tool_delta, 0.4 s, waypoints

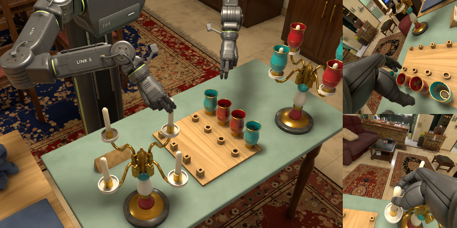R -8 721 840, 49 86 15, 35 -4 -94, 10, tips 13 27 105, 20 50 105, 5 49 105, -9 36 47, -18 35 43. L 193 838 1181, 0 100 0, 9 0 100, 68, tips 13 1 105, 20 -79 106, 5 -79 105, -8 -33 56, -18 -33 50. Base. Camera 1090, 0 67 74, 100 1 0

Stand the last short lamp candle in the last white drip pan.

R493500510500500500490t500509498i499496498m500496498r500500500l500500500 L500500500500500500501t500500500i500500500m500500500r500500500l500500499 B500500500
